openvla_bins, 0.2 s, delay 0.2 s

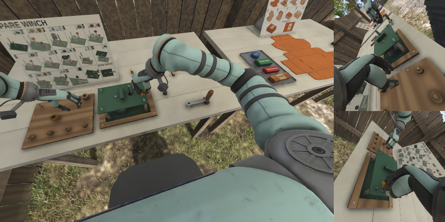R -96 -77 453, -4 49 87, -98 -20 7, 9, tips 13 29 104, 20 50 105, 5 50 105. L -395 -16 468, -4 50 87, -85 44 -29, 26, tips 13 -20 105, 20 -59 106, 5 -59 106. Base. Camera 498, 4 -50 -87

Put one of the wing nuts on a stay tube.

127 133 134 127 128 127 0 128 128 128 128 128 128 128 128 128 128 128 128 128 128 128 82 128 128 128 128 128 128 128 128 128 128 128 128
